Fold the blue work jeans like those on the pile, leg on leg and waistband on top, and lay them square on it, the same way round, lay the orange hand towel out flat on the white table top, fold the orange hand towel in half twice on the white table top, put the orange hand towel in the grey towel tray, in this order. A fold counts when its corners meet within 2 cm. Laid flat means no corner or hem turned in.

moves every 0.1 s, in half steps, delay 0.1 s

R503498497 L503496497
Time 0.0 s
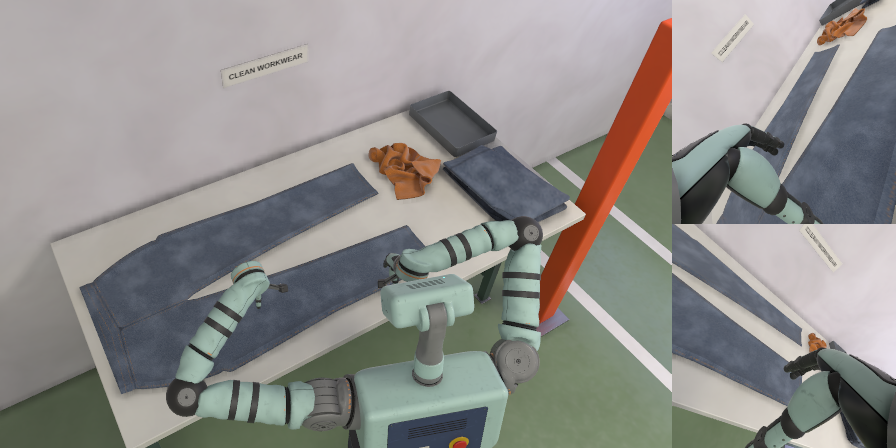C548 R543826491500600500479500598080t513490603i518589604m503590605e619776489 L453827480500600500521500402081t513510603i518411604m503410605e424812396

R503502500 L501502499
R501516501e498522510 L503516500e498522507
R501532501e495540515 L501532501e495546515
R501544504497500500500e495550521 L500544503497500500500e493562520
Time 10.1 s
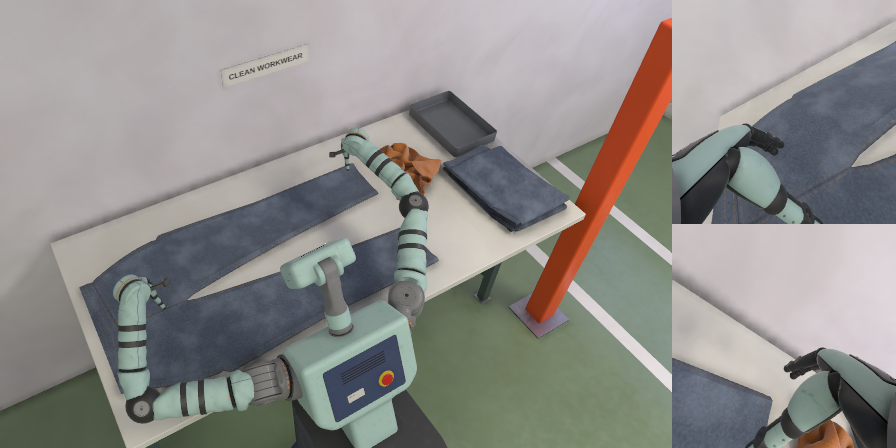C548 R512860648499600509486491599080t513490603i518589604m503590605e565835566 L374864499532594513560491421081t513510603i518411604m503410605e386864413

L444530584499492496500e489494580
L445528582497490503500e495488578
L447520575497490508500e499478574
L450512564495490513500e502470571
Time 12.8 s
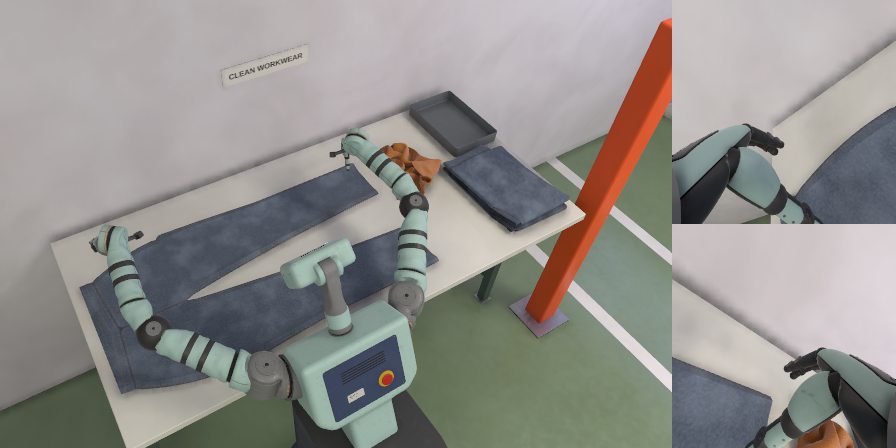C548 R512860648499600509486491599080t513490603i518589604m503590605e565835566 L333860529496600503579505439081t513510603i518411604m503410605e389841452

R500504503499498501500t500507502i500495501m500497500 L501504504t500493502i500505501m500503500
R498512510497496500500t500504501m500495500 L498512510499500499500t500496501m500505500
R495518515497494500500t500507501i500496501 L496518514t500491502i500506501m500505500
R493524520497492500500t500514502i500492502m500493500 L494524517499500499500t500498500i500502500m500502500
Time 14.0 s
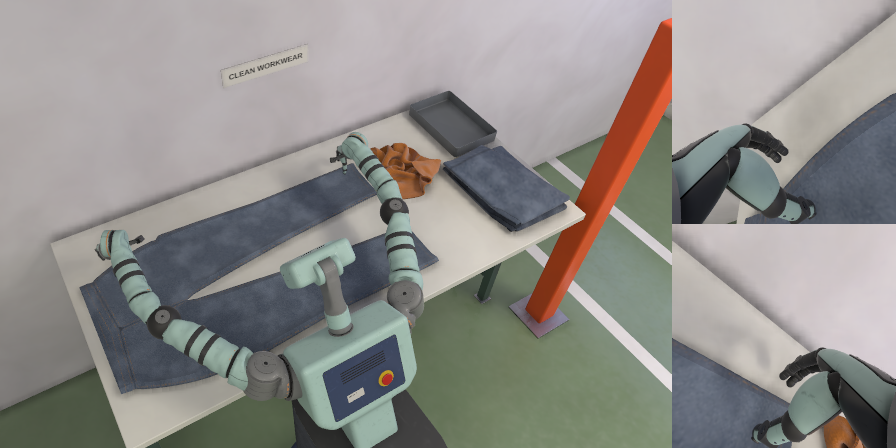C548 R509878657500600501474499597056t513505605i518573605m504573605e551845569 L330878538500600500579500439056t513495605i518426606m504426605e391848464

R502516496499500501500t500503500m500496500 L503516497t500496500i500504500m500505500
R503508494t500503500 L503508497i500504500
Rt500502500i500498500m500499500 L504502496t500493500i500504500
Rt500509499i500493499m500497499 Lt500499500i500502500
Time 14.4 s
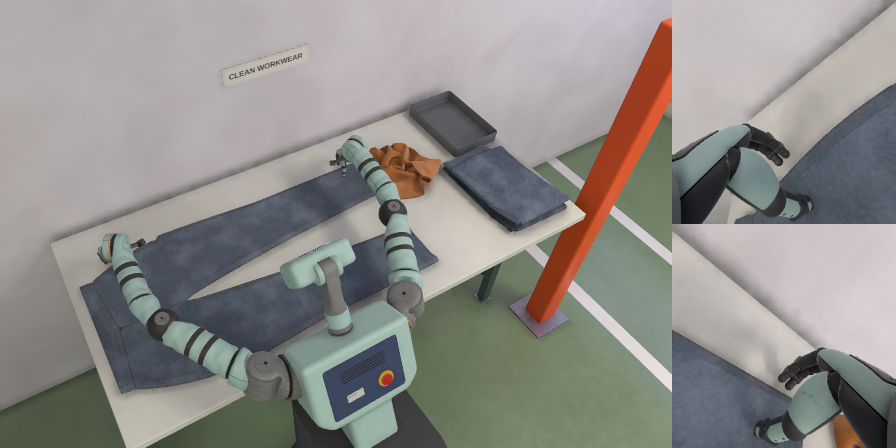C548 R509882658499600500474500597048t513508605i518569605m504569605e550848570 L329882538500600500579500439048t513491605i518431606m504431605e391850464

Rt499500500i500499500m500499500 Lt500494500i500504500m500503500
Rt500507500i500496500m500497500 Lt500502500i500499500m499500500
Rt500498500i500503500m500501500 Li500499500m500499500
Rm500501500 Lm500499500
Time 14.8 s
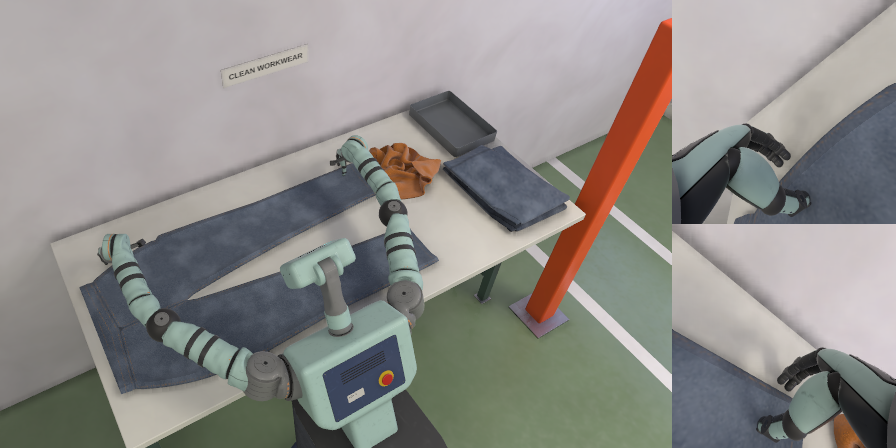C548 R509882658499600500474500597040t513513605i518565605m504567605e551848570 L329882538500600500579500439043t513488605i518433606m503432605e391850463

R505498490
R503498489
hold
hold
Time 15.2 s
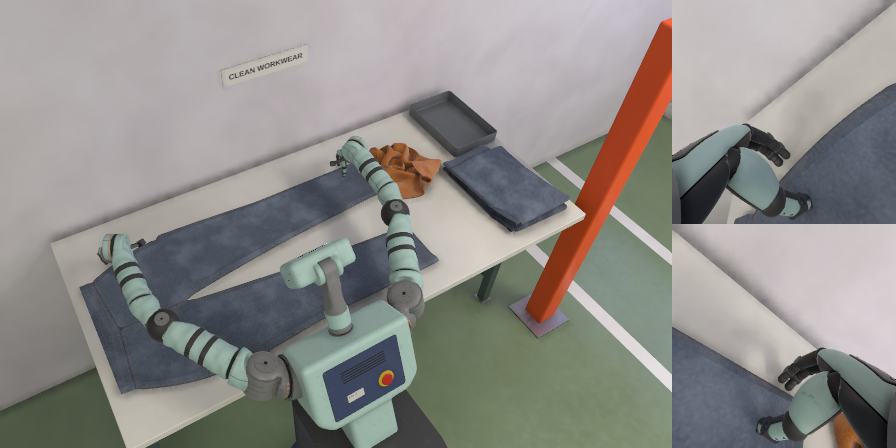C548 R509882657499600500474500597045t513511604i518568605m504568605e552847570 L330882538500600500579500439046t513490605i518432606m503432605e391850463

hold
R503500494 L503500497
R503504494 L504504496
R503506494 L504504496
R502504493 L503504497
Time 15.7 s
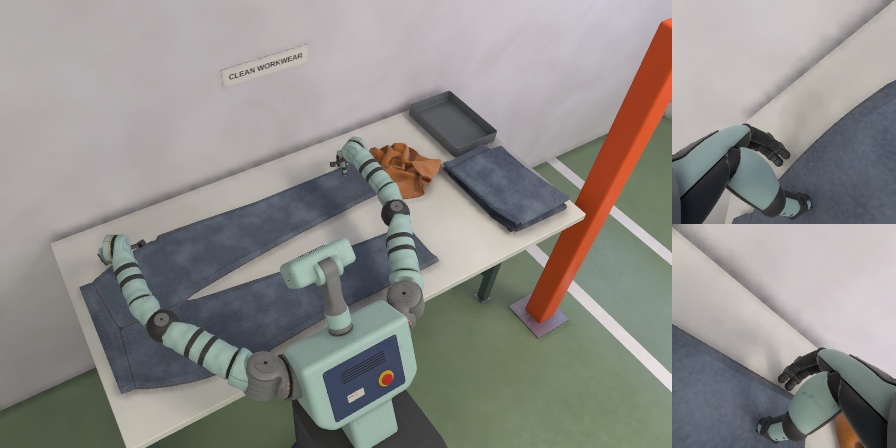C548 R510883657499600500474500597045t513511604i518568605m504568605e552848570 L330883538500600500579500439046t513490605i518432606m503432605e391850463

R502504493 L503504497
R503504494 L504504496
R502504496 L504504496
R502504496 L504504496
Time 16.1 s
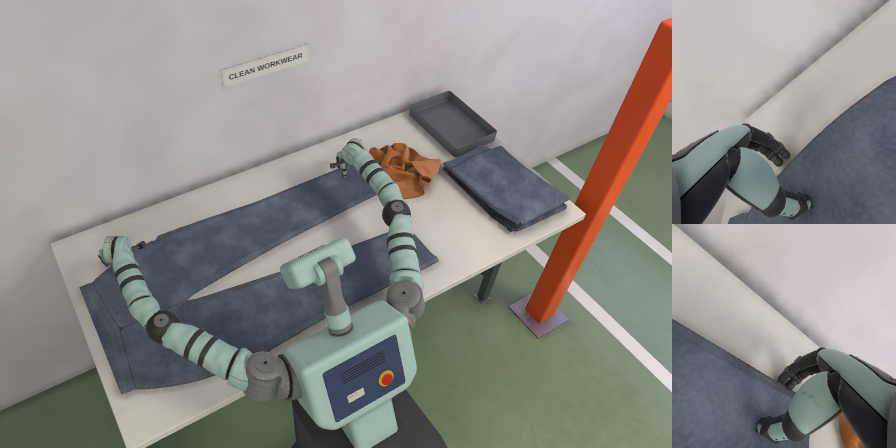C548 R510885657499600500474500597045t513510604i518568605m504568605e553849570 L329885538500600500579500439046t513490605i518432606m503432605e390851463

hold
R502504496t500499500
hold
R502504496 L501502499
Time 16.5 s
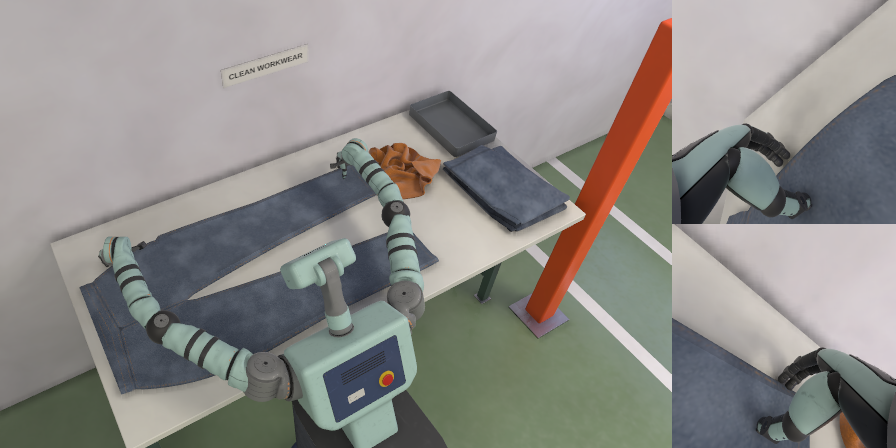C548 R510885657499600500474500597044t513511604i518568605m504568605e553849570 L330885538500600500579500439045t513489605i518432606m503432605e390851463

R502504496501500499500 Lt499502500
hold
Rt499497500
R500504497500500500500t500499500 Lt499500500
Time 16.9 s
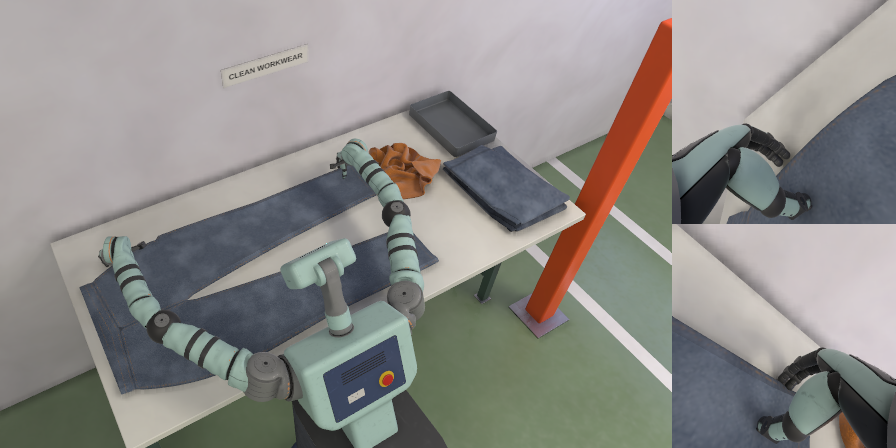C548 R510885657500600500474500597044t513512604i518568605m504568605e553849570 L330885538500600500579500439045t513489604i518432606m503432605e391851463

R502504496t500504500i500497500m500499500 L503502497t500495500i500503500m500502500
Rt500509500i500494500m500497500 L504502496t500498500i500502500
R503504494t501516498i500489499m500494499 L504502496t500495500i500503500
R503504494t502524495i500485498m500491499 L504502496t501488498i500507499m500504499
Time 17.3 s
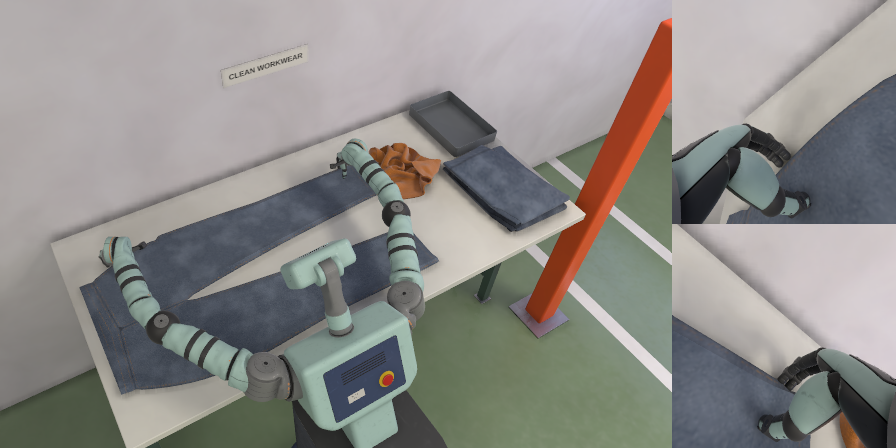C548 R510885656500600499474501597038t513514604i518564605m504566605e553849570 L330885537500600500579500439041t513487604i518434606m503433605e390851463

R502504496t502522494i500487497m500492498 Lt500499500i500501500m500501500
R502502496t500513497i500492498m500494499 L503502497t500493499i500505499m500503499
Rt499502500i500498500m500496500 L504502496t500502500i500501500m500501500
R502498493t499497502i500501501 Lt500497500i500503500
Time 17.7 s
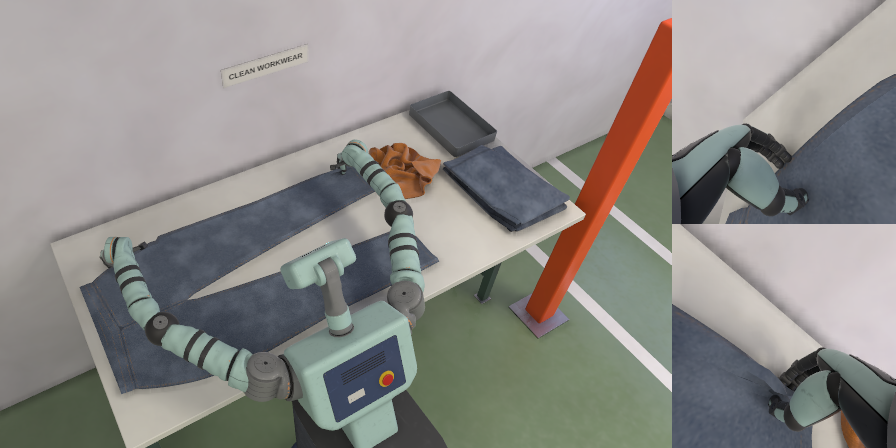C548 R510886656500600500474500597008t515534600i518551603m504558603e555849570 L331885537500600500579500439034t512484604i517438605m504436605e390851462

R503498492t498495502i500503501m500500501 L503500494t501487498i500508499m500504500
Rt498491503i500504502m500501501 Lt502477494i500515496m500508498
R503500494t498489503i500505502m500502501 L504500496t502473492i500517495m500510498
R502500493t499492503i500502501m500499501 L504500496t502479492i500514496m500509498
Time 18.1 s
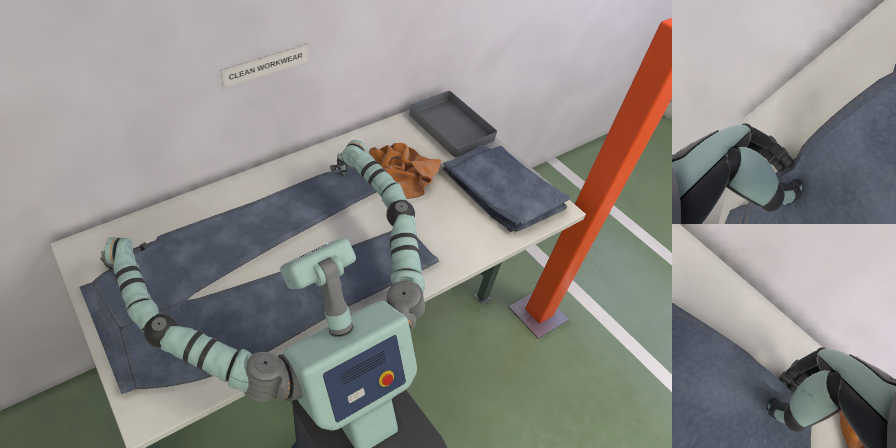C548 R510885655500600500474500597013t514530602i518555605m504557605e557848570 L331885537500600500579500439012t514469601i518449603m504441604e389851460

Rt499492502 L506498495t501490496m500506499
R502502493t499496502i500498500 Lt501493498i499508498m500504500
R503502492t499500500 L504498496t501496499i499507498
Rt500507499i500494499m500497499 L504498496t500497500i499506498
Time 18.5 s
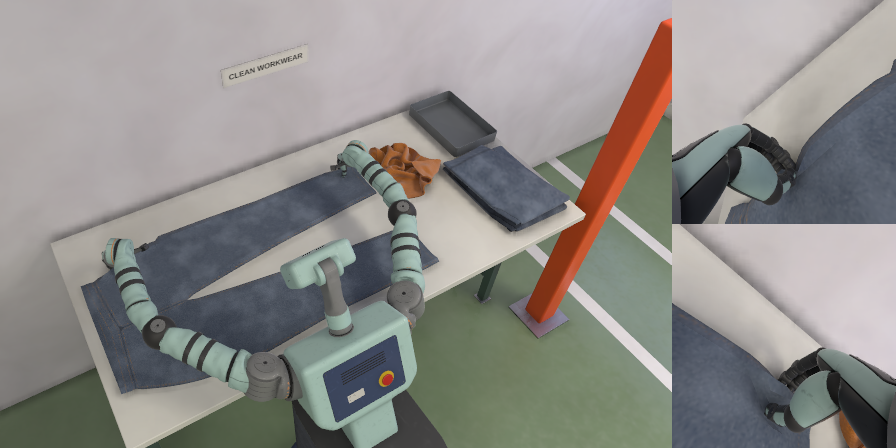C548 R510885654500600500474500597016t513527604i518555605m504556605e558848570 L332885536500600500579500439000t514462599i518452603m504448603e389851459

R503502494t501514496i500489497m500494498 L504498496t500498500i499506498m500502500
R503502494t502520492i499485495m500492497 L504498496m500502500
R503502494t502519491i499487494m500493497 L507498496t501497499m500502500
R502500493t502517492i499488495m500494498 Lt501494498i500506498m500503500
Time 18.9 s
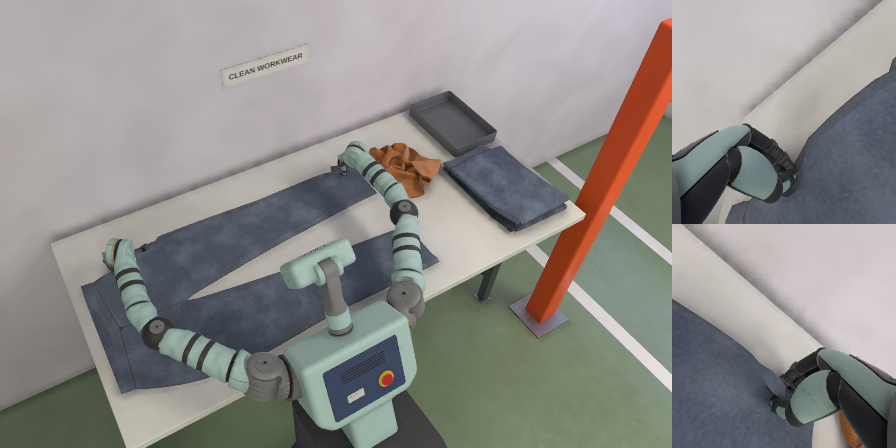C548 R510885654500600500475500597001t513536602i517548604m504551604e559848570 L332885536500600500579500439000t513462600i517455603m504450603e388851458

Rt503517492i500487495m500494498 L504496496t501491496i500508497m500504499
R505500493t503517492 L506496495t502488495i500510496m500504499
Rt503518491i499485494m500494498 Lt503486493i499513495m500505498
R503500494t502519491m500493498 L506498497
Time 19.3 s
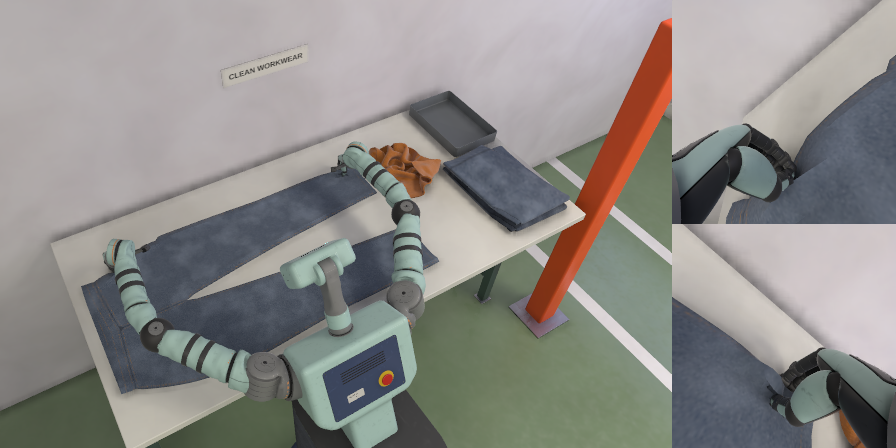C548 R511885653500600500475500597000t514536602i519549604m504550604e561848570 L333885535500600500579500439000t512459600i518455603m503453603e388851456

R502500493 L506498497t504487493i500514494
Ri500484493 L504498496t504486493m501504499
R503500494t504520490i501483493m501493497 L504498496i503515493
hold
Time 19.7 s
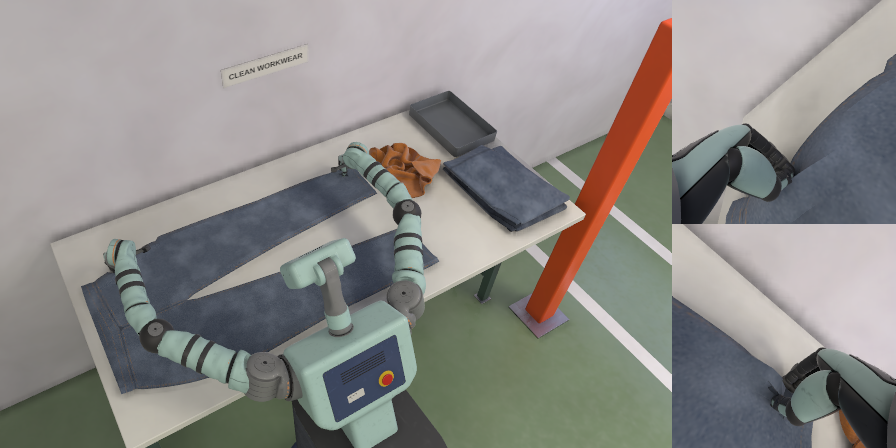C548 R511885652500600500474500597000t512537602i516549604m503549604e562847570 L333885535500600500579500439000t511459600i514455604m504455603e388851456

Lt505485493i502516493m500504498
Rm500492497
Lm500505498
Lt504485492
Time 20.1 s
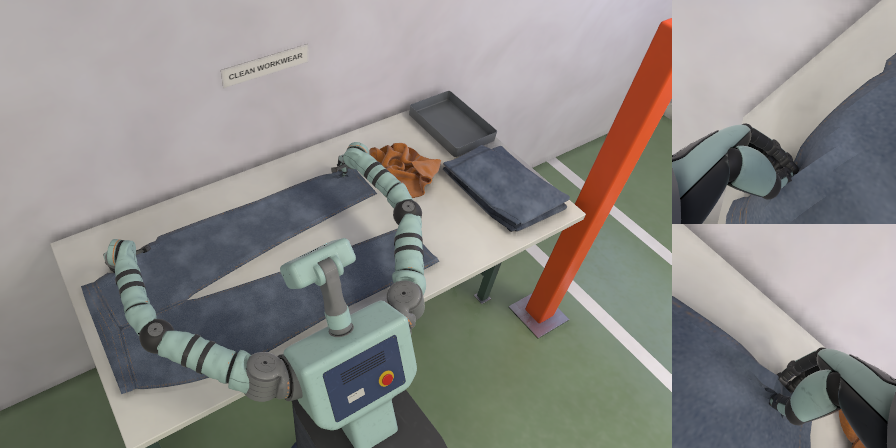C548 R511885652500600500475500597000t514537602i522548604m504549605e562847570 L333885535500600500579500439000t512457600i519459603m504455603e388851456

Rm500492496 Li497511495m500506498
Lt501509505i498495503m500499502
Lt501507505i499498503m500502502
Lt502505504i500500501m500503501
Lt502501502i500503499m500505500
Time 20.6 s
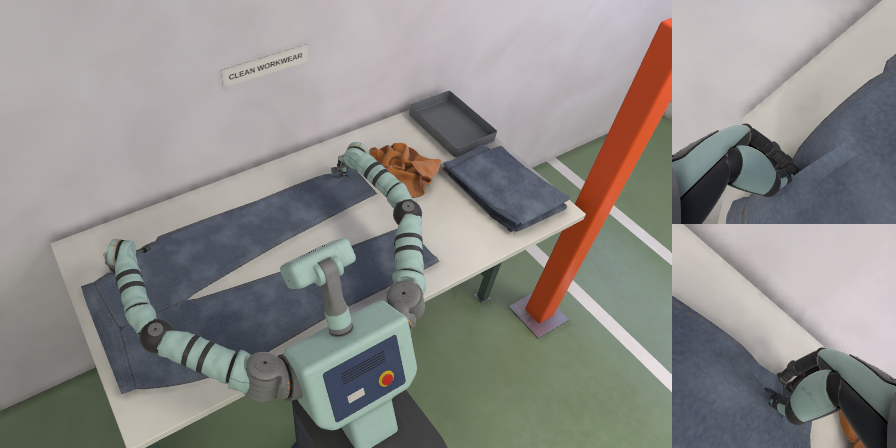C548 R511885652500600500474500597000t514536602i522548604m504549605e562847570 L333885535500600500579500439000t510460602i518458605m503454605e388851456

Lt502499501i500504499m500506500
Lm500506500
Lt503496499i499502499m500503498
Lt504485495i498510496m501507496
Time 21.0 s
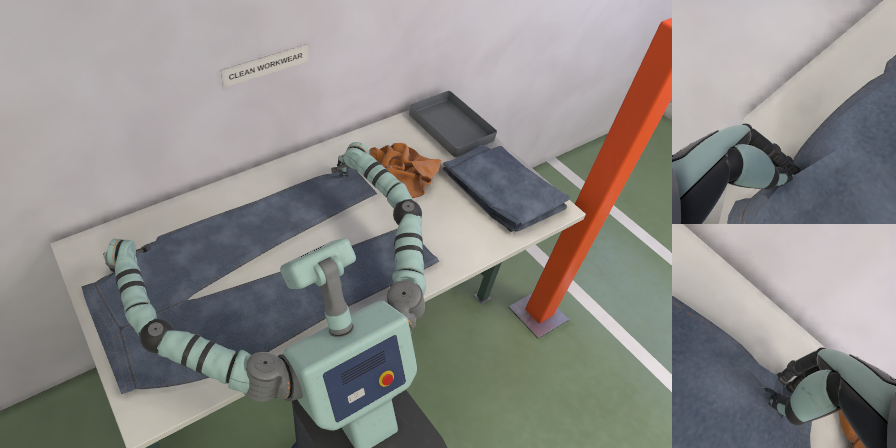C548 R511885652500600500475500597000t514536602i522548604m504549605e562847570 L333885535500600500579500439000t511460604i519459605m503457606e388851456

Lt505474488i497517492m502512494
Lt506471485i496519490m502513494
Li496517491
Li497517490m503511494
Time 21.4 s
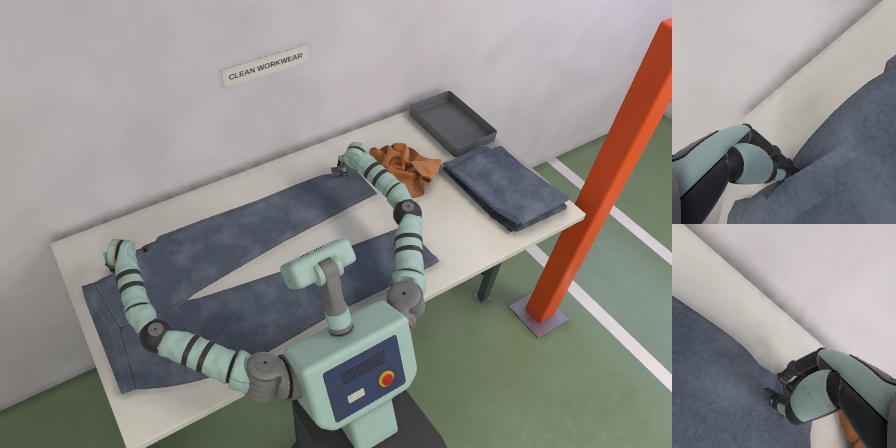C548 R511885652500600500475500597000t514536602i522548604m504549605e562847570 L333885535500600500579500439000t510457604i518462604m502460605e388851456

hold
hold
Li497516491
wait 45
R502494496 L503494497e504492510
R502486496 L504486496e504492507
hold
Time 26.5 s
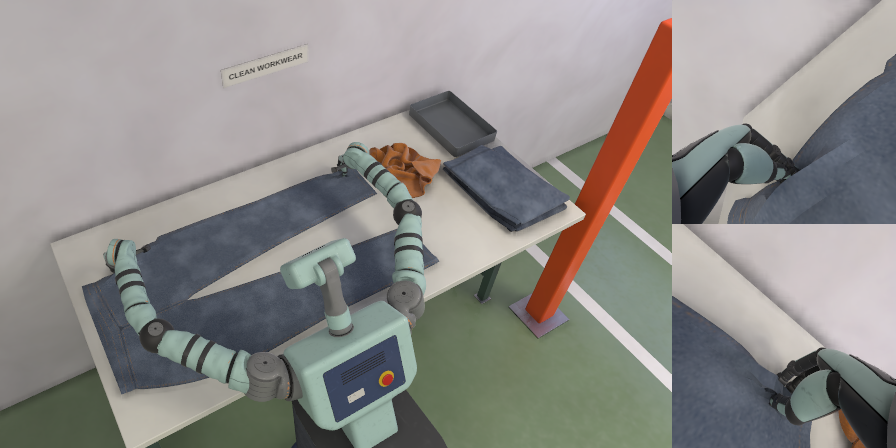C548 R511885652500600500474500597000t514536602i522547604m504549605e562847570 L333885535500600500579500439000t511456603i518462604m503460606e388850456

hold
hold
hold
hold
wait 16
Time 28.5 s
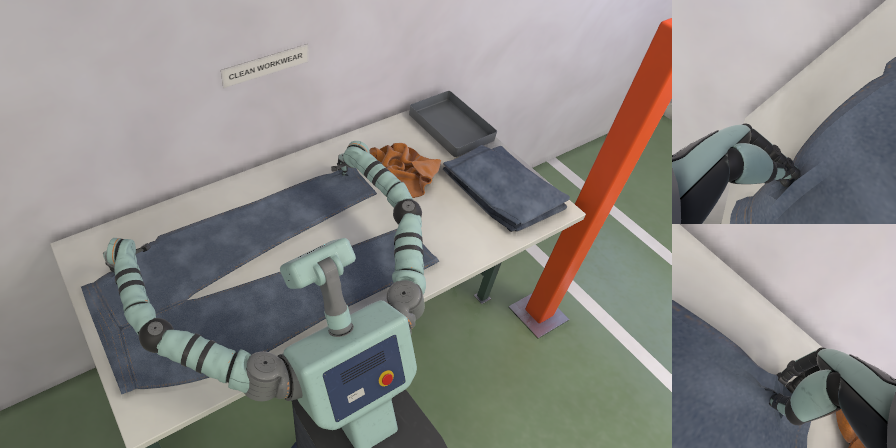C548 R511884652500600500474500597000t514537602i522547604m504549605e562847570 L333883535500600500579500439000t511456603i518462604m503460606e388849455

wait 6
L503494497t505478488i497515492m502510494
L503490497t505481490i497513493m502509495
L503488497t504488495i498508496m501506497
L503490497t502497499i499503499m501503498
L503490497t502509501i500493501m502494500
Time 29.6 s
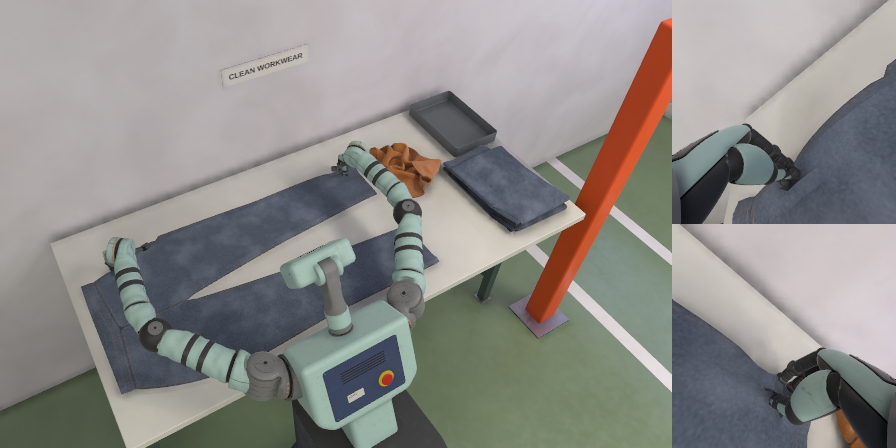C548 R511884652500600500474500597000t514537602i522547604m504549605e562847570 L334882535500600500579500439000t511456603i518462604m502460606e388849455

L503490497t502507501i500497501m502498499
L503490497t502510501i500493501m501494500
L503488497t502508502i500496501m500499500
L503490497t501513502i501494501m500493501
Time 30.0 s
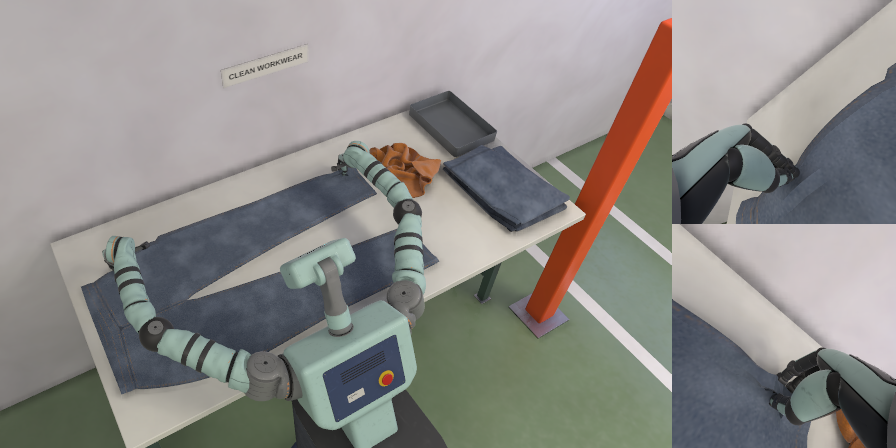C548 R511884652500600500474500597000t514537602i522547604m504549605e562847570 L334881535500600500579500439000t511458602i518460605m503457605e388849455

L503492497t501509502i501495501m500497501
L503490497t501513502i502488503m500493501
L504490496t502507501i502492502m500499500
L504492496t502509500i501488501m500495499
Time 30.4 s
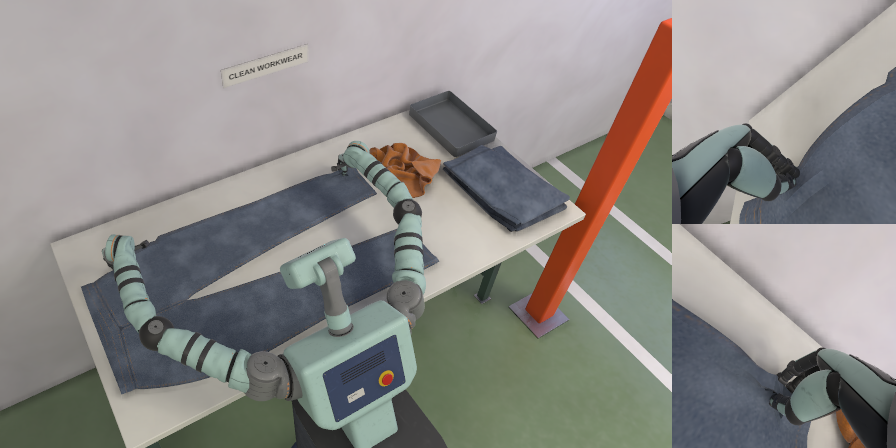C548 R511884652500600500474500597000t514537602i522547604m504549605e562847570 L334879535500600500579500439000t510467603i518459605m503452606e388848456

L504492496t501502500i500494500m500500499
L506490497t501506501i500491500m500495500
L507490496t501502500i500495499m500498500
L507492493t500507500i500492499m500492500
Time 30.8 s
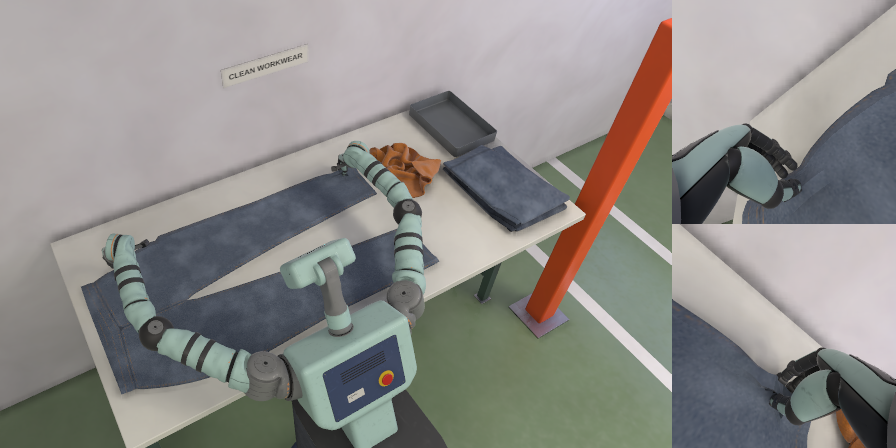C548 R511884652500600500474500597000t514537602i522547604m504549605e562847570 L334878534500600500580500439012t512473604i519450606m503449605e388847455

L506492495t501511500i499489499m500489500
L504494496t501515501i499484500m500484500
Lt501517501i499483500m500483500
hold
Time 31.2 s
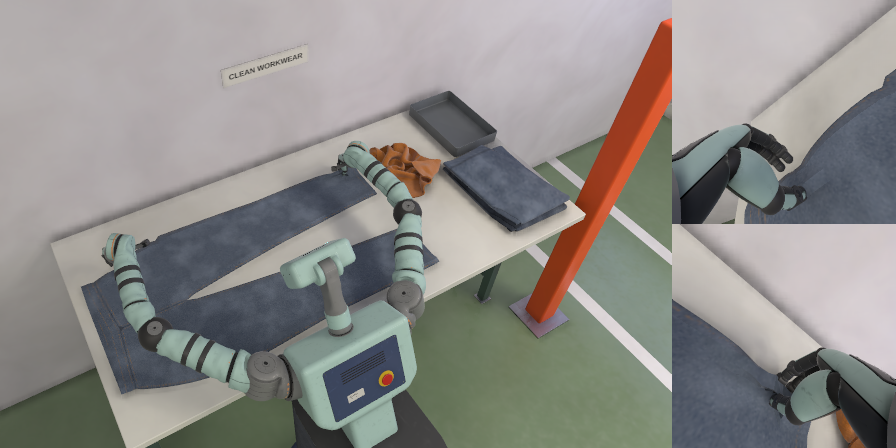C548 R511884652500600500474500597000t514537602i522547604m504549605e562847570 L335877534500600500579500439034t513484604i518437605m503437605e388847454

hold
hold
L506498495
L509500492
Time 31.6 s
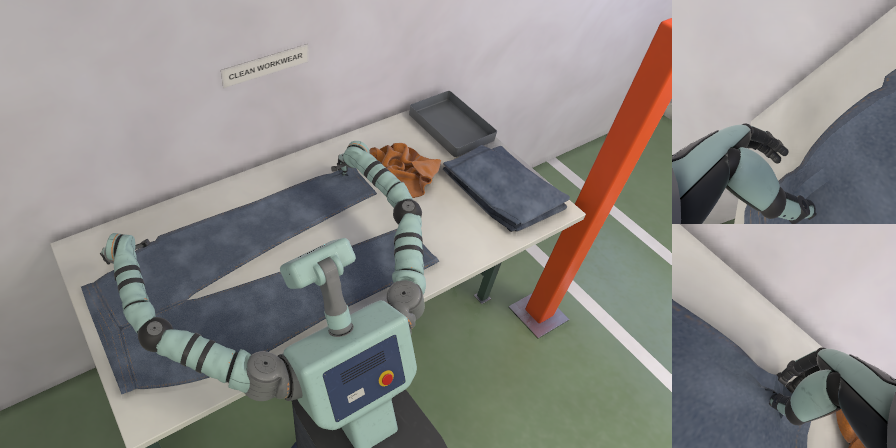C548 R511884652500600500474500597000t514537602i522547604m504549605e562847570 L335877534500600500579500439058t513496605i518426605m503425605e388847454

L512502489
L513506488
L512510486
L510512488
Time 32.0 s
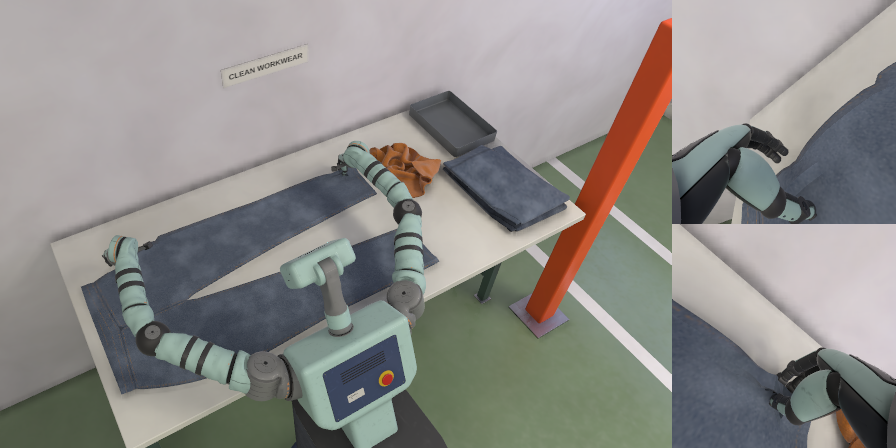C548 R511884652500600500474500597000t514537602i522547604m504549605e562847570 L337879532500600500579500439058t513496605i518426605m503425605e387847451

L509512492
Rt502521489 L504514496
L503514497
L501514499
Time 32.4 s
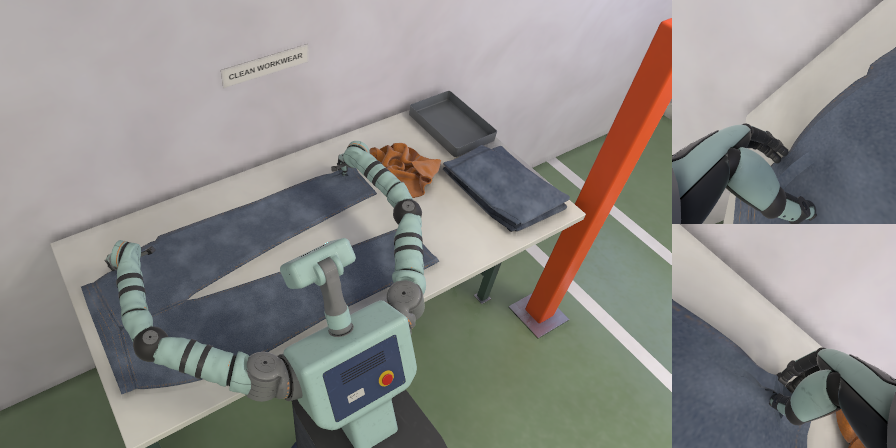C548 R511884652500600500474500597000t514537602i522547604m504549605e562847570 L338882531500600500579500439058t513496605i518426605m503425605e386848448

L501510499
Ri495484493 L503506497
L503502497
Lm501500500
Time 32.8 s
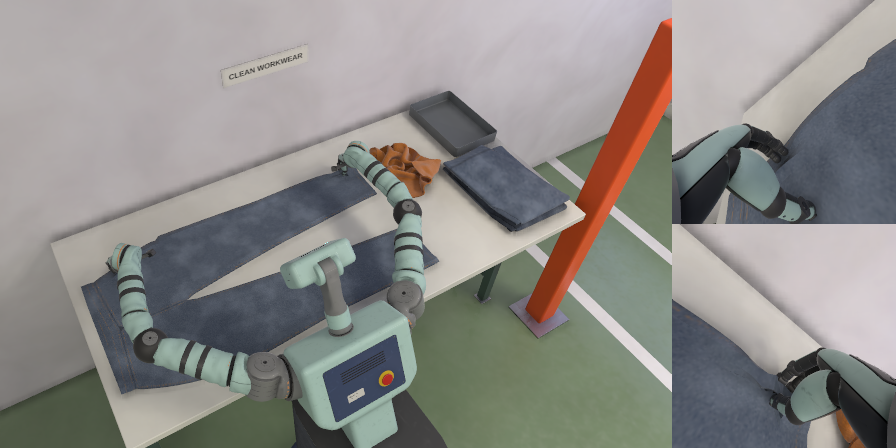C548 R511884652500600500474500597000t514537602i522547604m504549605e562847570 L338885531500600500580500439058t513496605i518425605m503425605e386849447

Rm500492496 Lm501501500
Lt500500499
Lt500499499i500502500m500502500
Lt500496500i500504500
Lt501487500i500510500m500506500
Lt501483500i500513500m500507500
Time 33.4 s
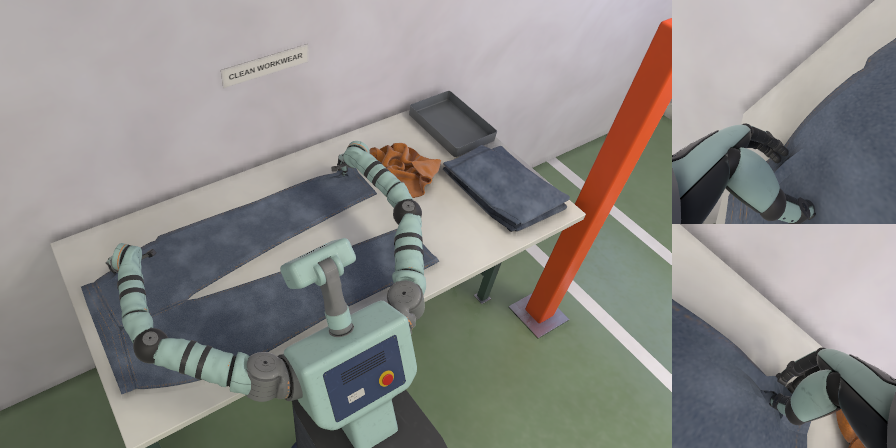C548 R511884652500600500474500597000t514537602i522547605m503548605e562847570 L338885531500600500580500439056t513495604i518427605m503426605e386849447

Lm500507500
Lt500490499i500507499m500506500
L501502499t500494499m500504500
Lt500498499i500501500m500502500
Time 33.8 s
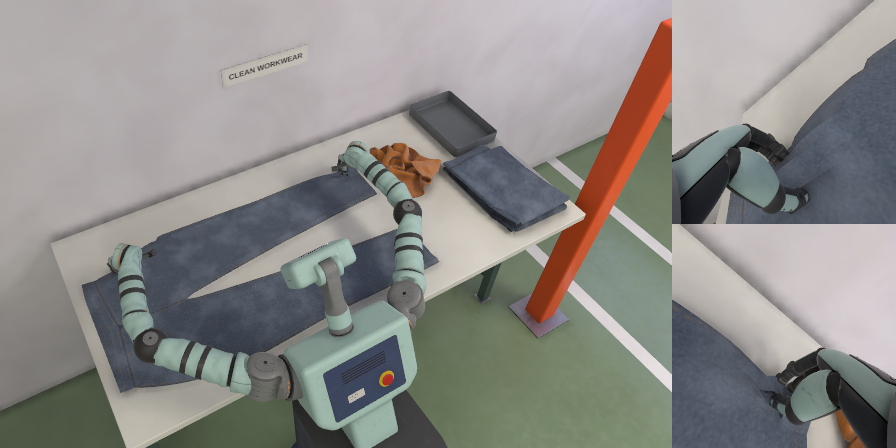C548 R511884652500600500474500597000t514537602i522547605m503548605e562847570 L338885531500600500579500439035t513484604i518438605m503434605e386849447

Lt500503500i500496501m500498501
Lt499506501i500493501m500496501
Lt499506500i500492500
Lt499506500i500493500m500496500
Li500495500m500497500
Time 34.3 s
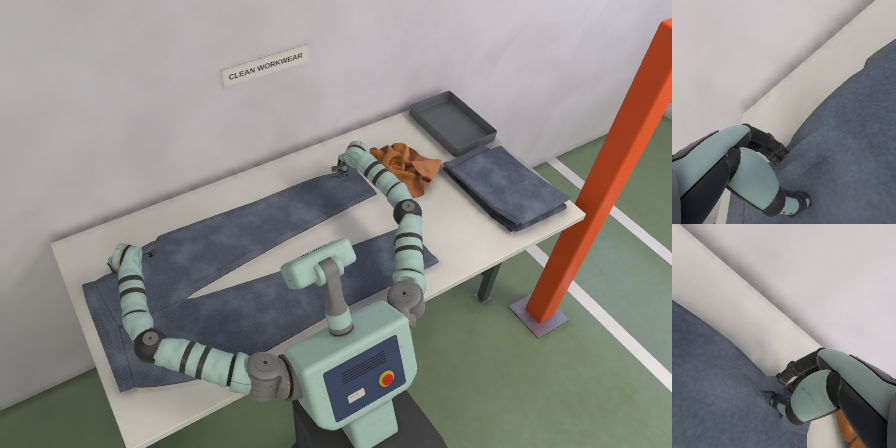C548 R511884652500600500474500597000t514537602i522547605m503548605e562847570 L338885531500600500579500439042t513488605i518434605m503433605e386849447

Lt500504500m500497500
Lt500499500i500501500m500501500
L502502496t500494500i500503500
Lt501487499i500507500m500504500
Lt501482497i500511499m500506499
Lt501480496i500513498m500507499
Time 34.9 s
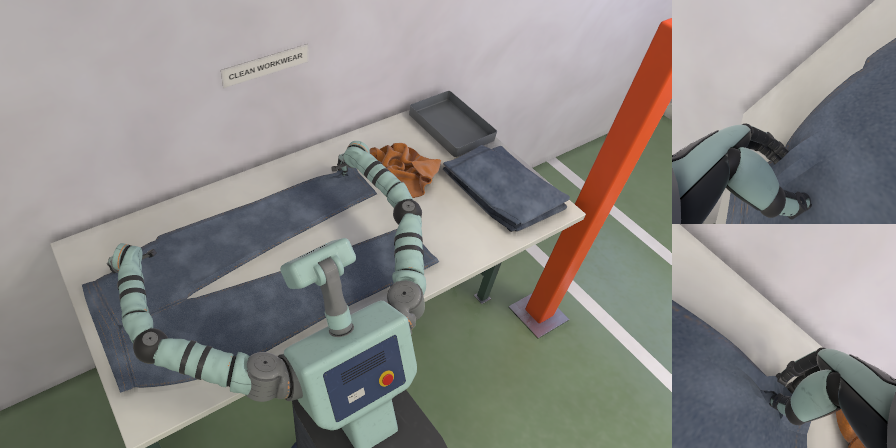C548 R511884652500600500474500597000t514537602i522547605m503548605e562847570 L339885531500600500579500439042t513487604i518432605m503432605e386849447

Lt501486497m500506499
Lt500495499m500504500
Lt500502501i500501500
Lt499508502i500498501m500500501
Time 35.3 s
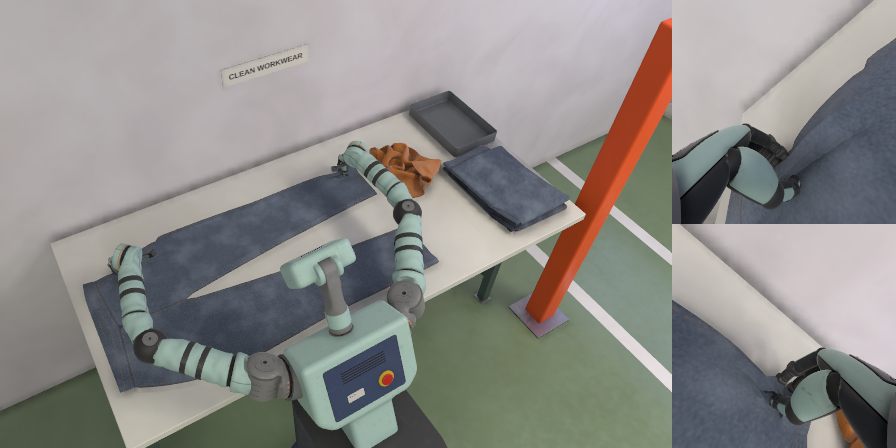C548 R511884652500600500474500597000t514537602i522547605m503548605e562847570 L338885531500600500579500439017t514470601i518443604m503439604e386849447

L503500497t499511503i500496502
Lt499508502i500498501m500500501
Lm500501501
Lt500501501i500501501
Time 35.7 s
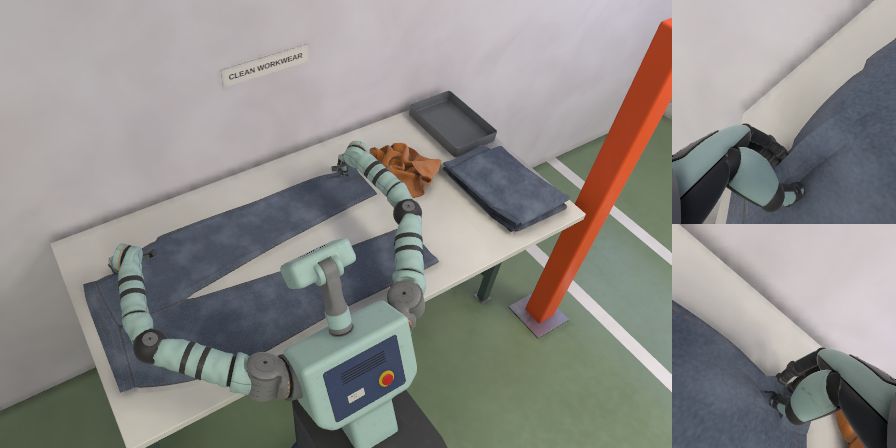C548 R511884652500600500474500597000t514537602i522547605m503548605e562847570 L339885530500600500579500439025t513478604i518441605m503439605e386849447

Lt500498500i500501500m500500501
L503502497t501491498i500505499m500502499
Lt501484496i500510498m500505499
Lt501488497i500508498
Lt501490497i500507498m500504499
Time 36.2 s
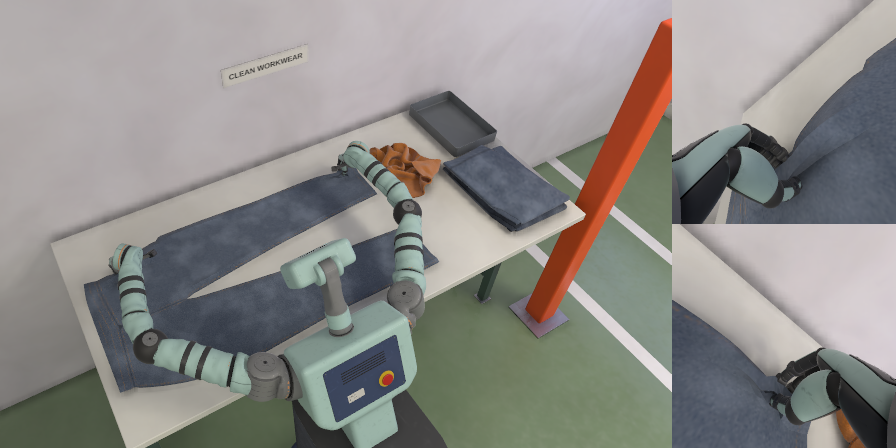C548 R511884652500600500474500597000t514537602i522547605m503548605e562847570 L339885530500600500579500439012t513469602i518447604m503443604e386849447

L502500496t501493498i500506499m500503500
Lt501492497i499506498m500503499
Lt501491497i499508498m500503500
Lt502489496i499510497m500504499
Lt502487495i500511496m500505499
